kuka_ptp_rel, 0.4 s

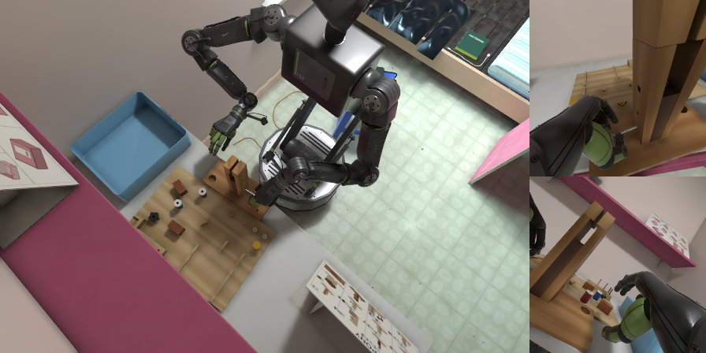R joints 62 50 -118 127 -47 -84 113, 443 -144 98, 76 10 -64, 64 8 77, 66, tips 15 6 125, 24 87 126, 6 88 126, -10 40 66, -21 39 60. L joints 16 22 -30 118 14 -72 61, 475 70 65, 14 -48 -87, -98 -20 -4, 9, tips 17 -30 106, 18 -64 108, 6 -43 74, -10 -40 66, -21 -39 60. Torso joints 405. Base. Camera 741 359 1261, -27 -24 -93, -68 74 1

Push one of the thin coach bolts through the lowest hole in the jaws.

R: PTP_REL {A1 0.01, A2 -0.01, A3 0.01, A4 -0.05, A5 0.04, A6 0.05, A7 0.03}
L: PTP_REL {A1 -2.50, A2 1.97, A3 3.73, A4 -1.64, A5 7.92, A6 6.24, A7 -0.68}
L: GRIP(9.2)
